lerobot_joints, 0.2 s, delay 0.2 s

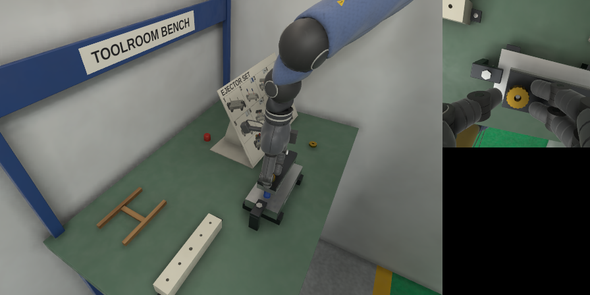R joints 135 34 -135 122 -58 22 -119, 649 -207 146, -1 0 -100, 33 -95 0, 34, tips 0 -29 176, 15 27 178, -15 28 178. Torso joints 633. Base. Camera 419 265 655, 50 -59 -63, -77 -64 -1
{"j1.pos": 134.8, "j2.pos": 34.2, "j3.pos": -134.9, "j4.pos": 122.1, "j5.pos": -57.9, "j6.pos": 22.3, "j7.pos": -119.3, "grip.pos": 23, "thumb_x.pos": 0.0, "thumb_y.pos": -29.3, "thumb_z.pos": 176.3, "index_x.pos": 15.2, "index_y.pos": 27.4, "index_z.pos": 177.7, "middle_x.pos": -15.2, "middle_y.pos": 27.7, "middle_z.pos": 177.7, "t1.pos": 633.1, "forward.pos": 0.0, "left.pos": 0.0, "turn_left.pos": 0.0}

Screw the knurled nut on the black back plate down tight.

{"j1.pos": 134.9, "j2.pos": 34.2, "j3.pos": -135.1, "j4.pos": 122.3, "j5.pos": -57.9, "j6.pos": 22.2, "j7.pos": -159.8, "grip.pos": 22, "thumb_x.pos": 0.0, "thumb_y.pos": -29.2, "thumb_z.pos": 175.8, "index_x.pos": 15.2, "index_y.pos": 27.2, "index_z.pos": 177.7, "middle_x.pos": -15.2, "middle_y.pos": 27.4, "middle_z.pos": 177.7, "t1.pos": 632.1, "forward.pos": 0.0, "left.pos": -0.1, "turn_left.pos": 0.0}
